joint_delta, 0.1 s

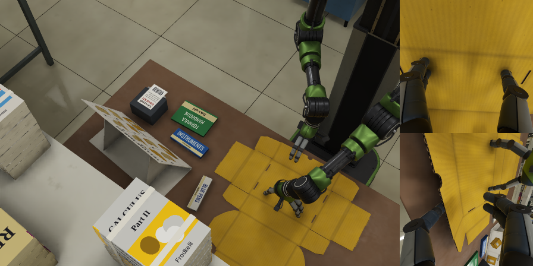R joints -37 -15 108 -1 -90 32, 401 -45 68, 67 6 -74, 74 6 68, 65, tips 0 -43 146, 12 39 146, -12 39 146. L joints -15 28 47 41 -69 96, 583 13 16, -5 1 -100, 6 -100 -1, 126, tips 0 75 146, 12 -74 147, -12 -74 146. Torso joints 734. Base. Camera 1323 248 1730, -40 -34 -85, -61 79 -3

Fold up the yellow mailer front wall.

R533544504508437466487t500502500i500500500m500500500 L504510460513511477491t500498501i500512504m500500501 T499 B500500500
